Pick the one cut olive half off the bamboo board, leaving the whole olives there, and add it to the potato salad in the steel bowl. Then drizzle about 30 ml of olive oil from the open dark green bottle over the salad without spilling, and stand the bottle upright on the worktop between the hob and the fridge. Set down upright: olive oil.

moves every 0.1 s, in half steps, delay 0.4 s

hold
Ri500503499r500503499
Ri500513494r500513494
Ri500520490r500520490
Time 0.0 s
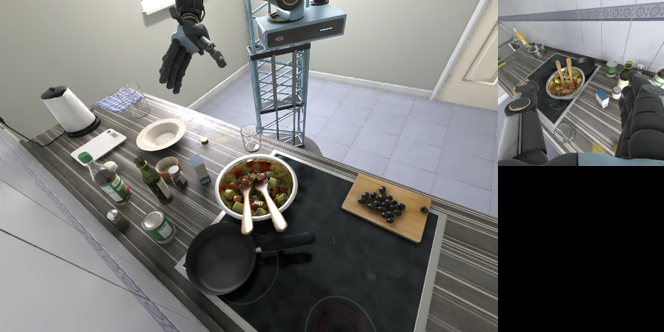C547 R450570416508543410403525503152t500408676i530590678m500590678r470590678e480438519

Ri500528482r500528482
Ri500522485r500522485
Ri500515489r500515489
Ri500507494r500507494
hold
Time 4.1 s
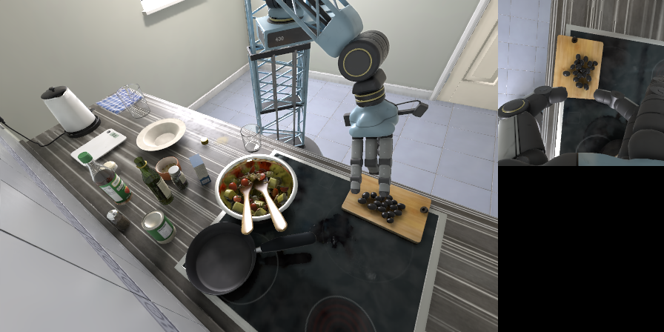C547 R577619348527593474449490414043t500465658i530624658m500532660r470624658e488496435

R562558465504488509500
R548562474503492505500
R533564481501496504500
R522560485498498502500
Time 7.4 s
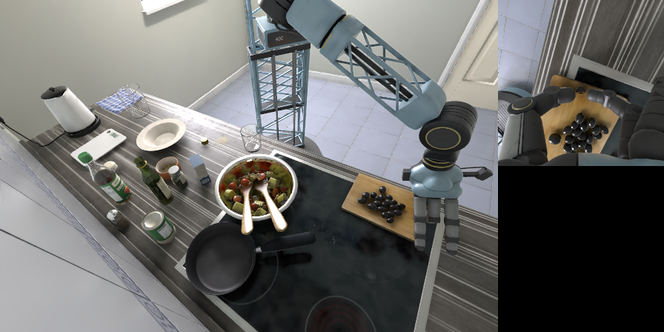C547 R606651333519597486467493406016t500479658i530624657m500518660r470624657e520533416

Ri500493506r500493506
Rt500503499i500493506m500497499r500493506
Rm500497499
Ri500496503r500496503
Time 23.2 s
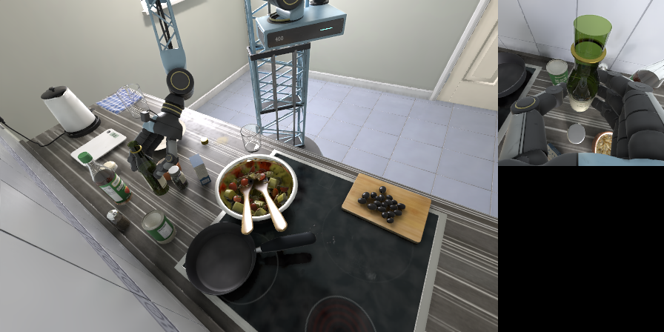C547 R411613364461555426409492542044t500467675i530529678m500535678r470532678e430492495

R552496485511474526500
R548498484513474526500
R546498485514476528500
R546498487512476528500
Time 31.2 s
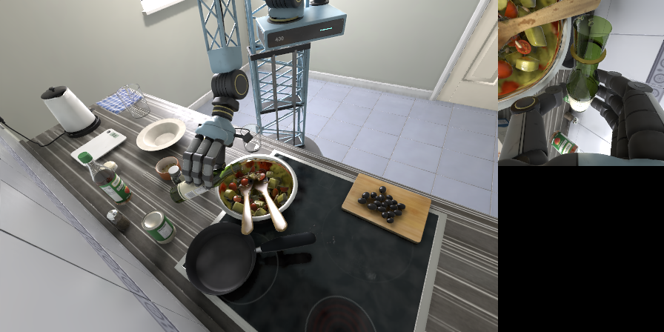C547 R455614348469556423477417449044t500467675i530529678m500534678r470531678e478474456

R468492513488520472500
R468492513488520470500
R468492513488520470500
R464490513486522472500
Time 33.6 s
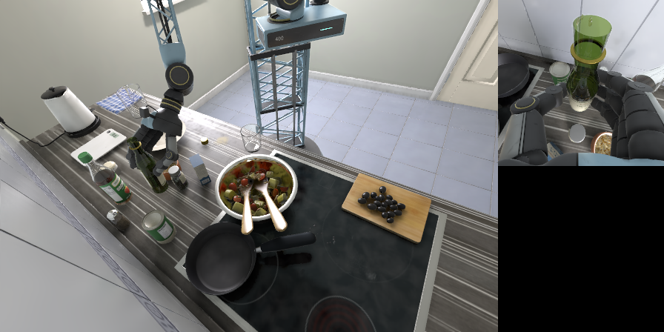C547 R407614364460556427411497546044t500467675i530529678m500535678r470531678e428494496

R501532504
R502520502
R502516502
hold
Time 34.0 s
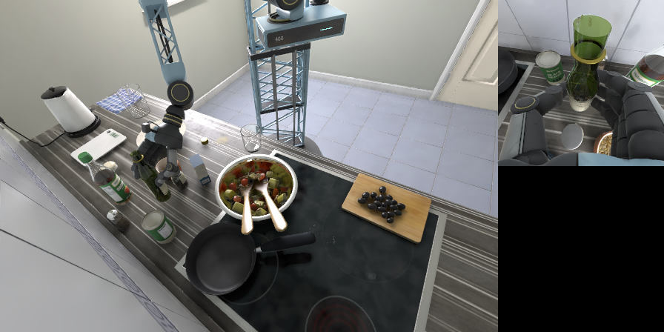C547 R405628365460556428412500548044t500467675i530529678m500535678r470531678e422507496

hold
hold
hold
hold
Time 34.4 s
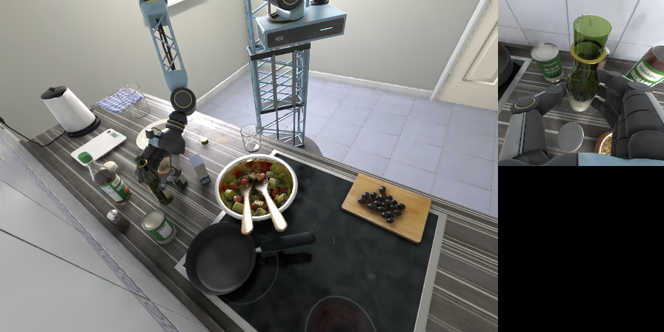C547 R405632365460556427412500548044t500467675i530529678m500535678r470531678e421510495

hold
hold
hold
hold
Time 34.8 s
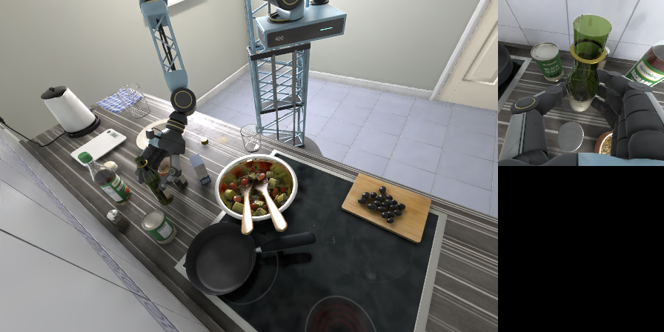C547 R405632366460556427412500548044t500467675i530529678m500535678r470531678e421510495

R500500500
hold
hold
hold
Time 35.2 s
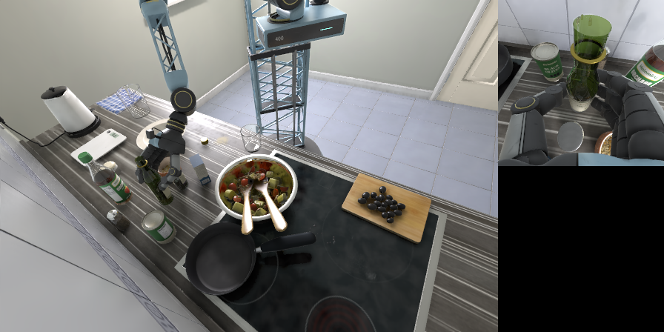C547 R405632366460556427412500548044t500467675i530529678m500535678r470531678e421510495

hold
hold
hold
hold
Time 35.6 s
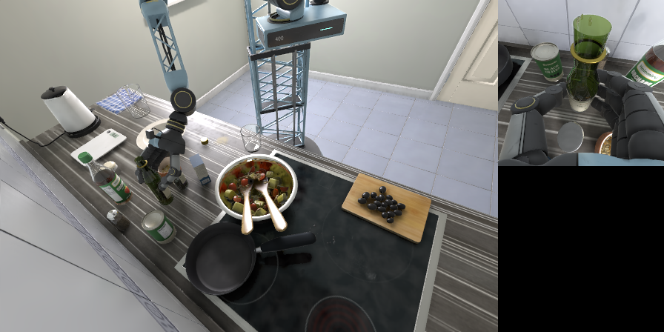C547 R405632365460556427412500548044t500467675i530529678m500535678r470531678e421510495

hold
hold
hold
hold
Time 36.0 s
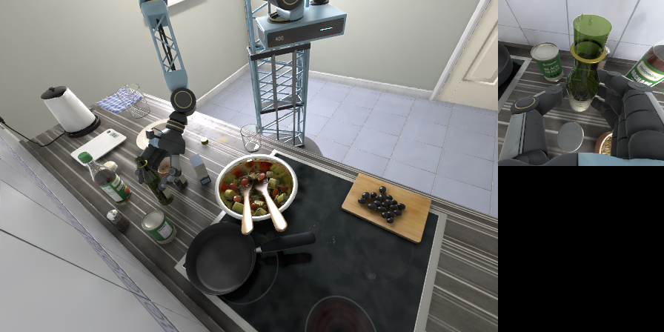C547 R405632365460556427412500548044t500467675i530529678m500535678r470531678e421510495

hold
hold
hold
hold
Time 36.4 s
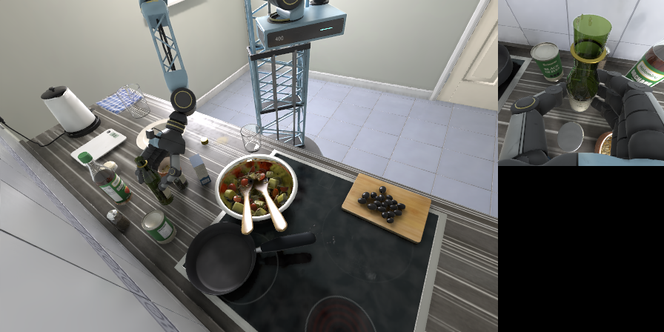C547 R405632365460556427412500548044t500467675i530529678m500535678r470531678e421510495

hold
R500498500
hold
hold
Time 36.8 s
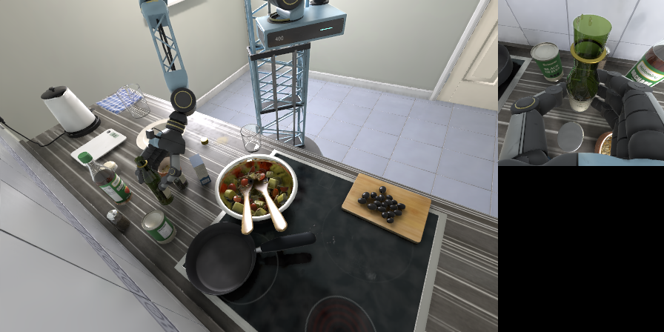C547 R405632366460556428412500548044t500467675i530529678m500535678r470531678e421510495

hold
hold
hold
hold
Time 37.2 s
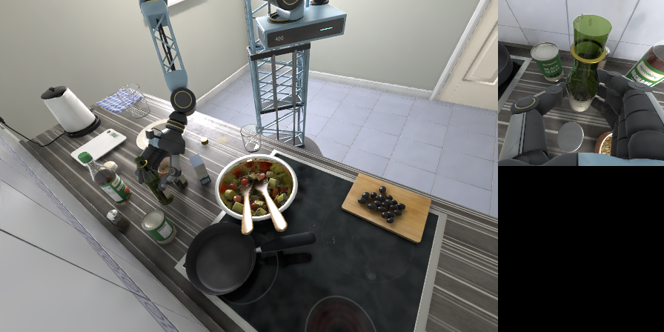C547 R405632365460556428412500548044t500467675i530529678m500535678r470531678e421510495

hold
hold
Rt500514496i500492498m500492498r500492498
Rt500501500i500499500m500499500r500499500
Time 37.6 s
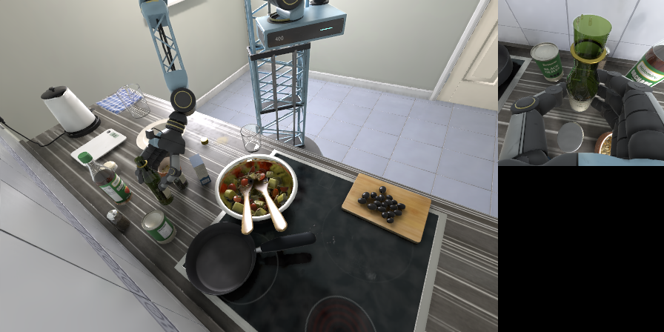C547 R405632365460556428412500548044t500467675i530529678m500535678r470531678e421510495

Rt500499500i500501500m500501500r500501500
hold
Rt500500499i500501500m500501500r500501500
Ri500501500m500501500r500501500
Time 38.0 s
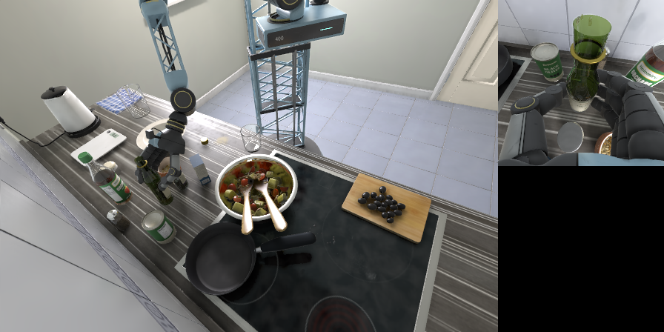C547 R405632365460556428412500548046t500466675i530529678m500535678r470531678e421510495

Rt500496500i500505500m500505500r500506500
Rt500491500i500513500m500508500r500510500
Ri500510500m500506500
Rt500494501m500503500r500505500
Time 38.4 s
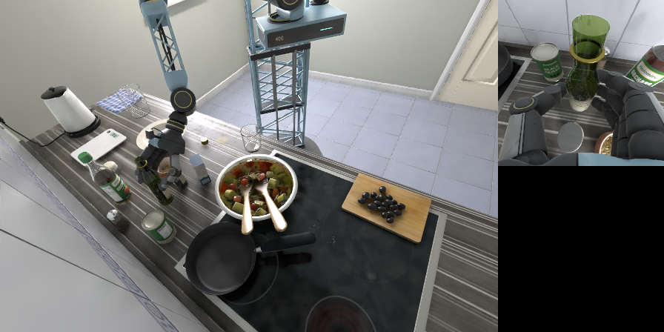C547 R405632365460556428412500548049t500464675i530531678m500537678r470533678e421510495

Rt500498501m500499500r500501500
hold
R503498504t500497500i500504500m500503500r500504500
R506496509t500493500i500507500m500507500r500507500
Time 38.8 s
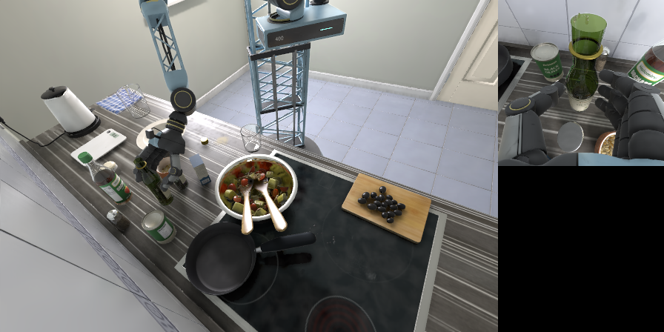C547 R405632365460556427412500548063t500457675i530541678m500543678r470542678e421510495

R513486522t500490500i500510500m500510500r500510500
R519474535t500488500i500512500m500511500r500511500
R526460548t500490500m500509500r500509500
R533450561
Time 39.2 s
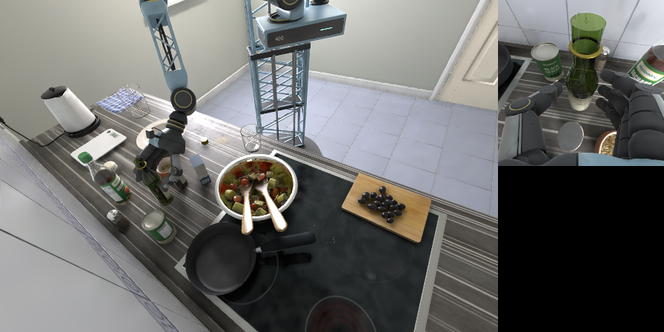C547 R405632366460556427412500548067t500454676i530544678m500545678r470544678e421510495

R535450564
R532456557m500501500
R525466542
R516478527
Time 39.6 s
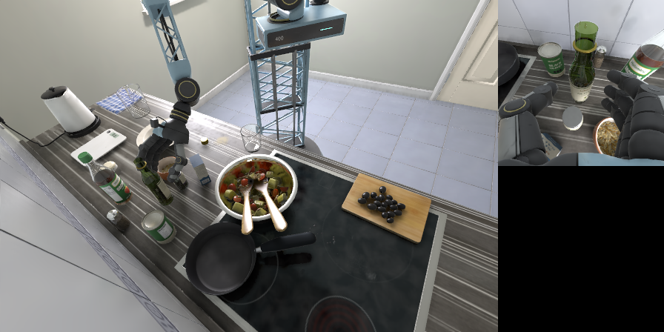C547 R410625375460556427413500548090t500443676i530555678m500556678r470555678e422501502

R507488515
hold
hold
R500500500
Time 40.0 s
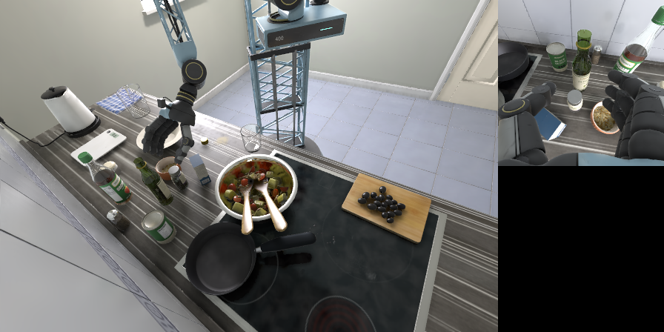C547 R416617385460556427412500548092t500442676i530556678m500556678r470556678e425492509

hold
hold
hold
hold
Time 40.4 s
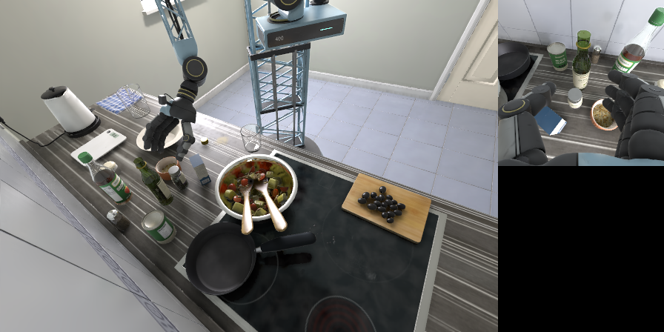C547 R416617385460556427412500548092t500442676i530556678m500556678r470556678e425492510

hold
hold
hold
hold
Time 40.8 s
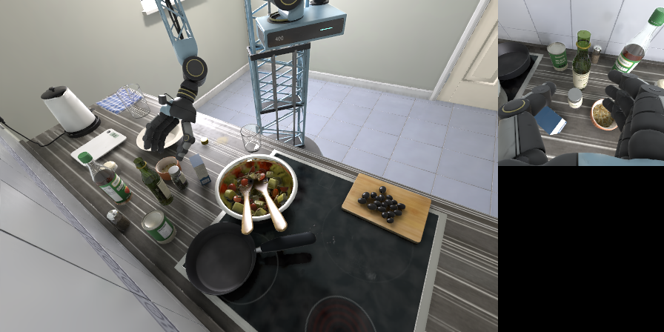C547 R416617385460556427412500548092t500442676i530556678m500556678r470556678e425492510

hold
hold
hold
hold
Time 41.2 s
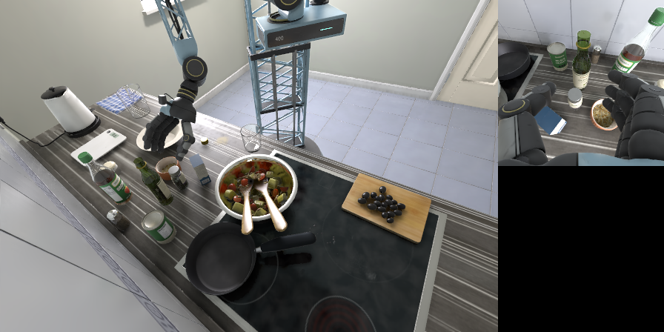C547 R416617385460556427412500548092t500442676i530556678m500556678r470556678e425492510

hold
hold
hold
hold
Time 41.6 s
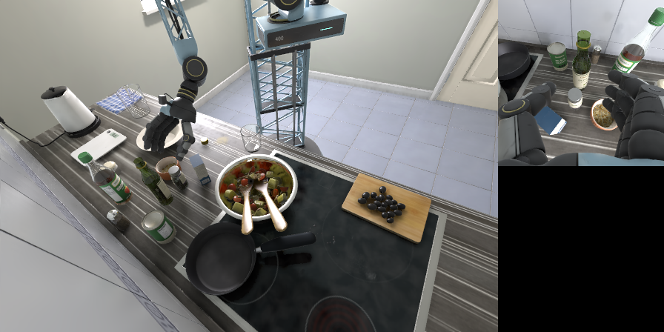C547 R416617385460556427412500548092t500442676i530556678m500556678r470556678e425492510

done
